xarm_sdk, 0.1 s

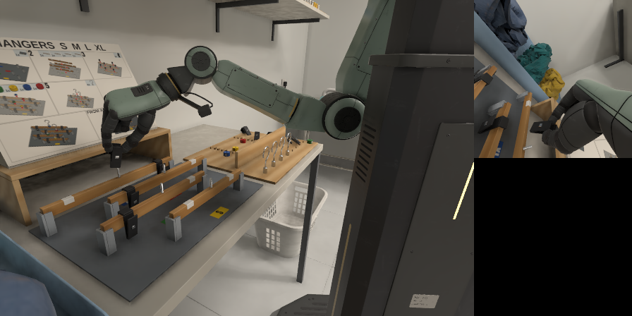R 12 622 158, 15 49 -86, -67 69 27, 5, tips 20 40 149, 21 74 150, 8 54 76, -13 52 67. Base. Camera -544 335 346, 93 3 -36, 3 -100 2
arm.set_servo_cartesian([12.0, 622.1, 157.7, 162.4, 25.7, -143.4])
arm.set_gripper_position(37)
arm.move_thumb(20.4, 39.6, 149.0)
arm.move_index(20.9, 73.6, 150.3)
arm.move_middle(8.2, 53.8, 75.7)
arm.move_ring(-13.5, 52.0, 67.3)
base.move(0.0, 0.0, 0.0)

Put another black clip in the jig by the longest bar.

arm.set_servo_cartesian([-40.1, 655.1, 154.4, 171.1, 34.2, -128.6])
arm.set_gripper_position(0)
arm.move_thumb(22.2, 52.7, 145.4)
arm.move_index(22.4, 61.4, 146.9)
arm.move_middle(8.1, 53.8, 75.6)
arm.move_ring(-13.4, 52.1, 67.3)
